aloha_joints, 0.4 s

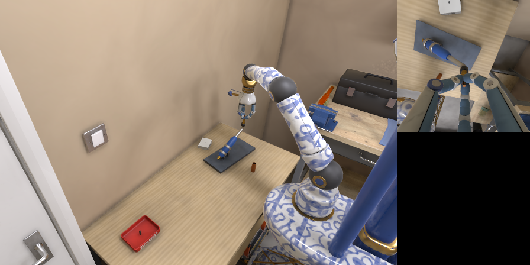R joints 9 40 -38 76 25 73 63, 515 -284 227, 0 1 -100, -36 -93 -1, 2, tips 0 -8 146, 9 2 146, -7 7 146. Torso joints 546. Base. Camera 67 807 977, 45 -66 -60, -82 -57 1
[0.156, 0.698, -0.670, 1.325, 0.437, 1.273, 1.098, 0.01, 0.000, -0.008, 0.146, 0.009, 0.002, 0.146, -0.007, 0.007, 0.146, 0.546, 0.000, 0.000, 0.000]

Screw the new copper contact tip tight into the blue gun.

[0.147, 0.700, -0.685, 1.328, 0.447, 1.276, 1.164, 0.11, 0.001, 0.010, 0.135, -0.017, 0.000, 0.130, 0.009, -0.018, 0.128, 0.546, 0.000, 0.000, 0.000]
